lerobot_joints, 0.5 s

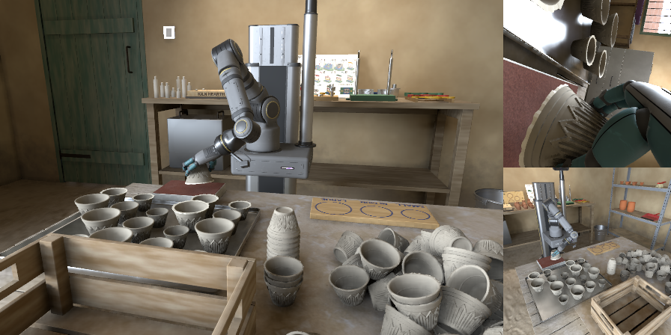R joints 38 39 46 118 96 -86 -90, 386 -144 95, -55 -47 -69, 65 -76 1, 62, tips 12 3 105, 17 79 106, 3 76 105. Torso joints 243. Base. Camera 1384 247 379, -95 -21 -25, -22 98 0
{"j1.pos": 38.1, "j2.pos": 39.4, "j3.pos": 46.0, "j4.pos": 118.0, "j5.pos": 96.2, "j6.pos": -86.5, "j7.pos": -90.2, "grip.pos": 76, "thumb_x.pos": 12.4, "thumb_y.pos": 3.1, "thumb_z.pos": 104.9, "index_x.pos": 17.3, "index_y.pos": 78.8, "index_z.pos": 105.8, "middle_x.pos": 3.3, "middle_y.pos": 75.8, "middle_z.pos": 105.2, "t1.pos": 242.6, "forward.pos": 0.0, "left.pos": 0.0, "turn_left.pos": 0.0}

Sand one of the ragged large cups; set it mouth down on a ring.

{"j1.pos": 29.9, "j2.pos": 48.3, "j3.pos": 39.5, "j4.pos": 117.3, "j5.pos": 90.7, "j6.pos": -93.1, "j7.pos": -89.5, "grip.pos": 58, "thumb_x.pos": 12.1, "thumb_y.pos": 16.2, "thumb_z.pos": 104.9, "index_x.pos": 16.9, "index_y.pos": 69.3, "index_z.pos": 106.7, "middle_x.pos": 3.5, "middle_y.pos": 71.1, "middle_z.pos": 104.9, "t1.pos": 242.6, "forward.pos": 0.0, "left.pos": 0.0, "turn_left.pos": 0.0}
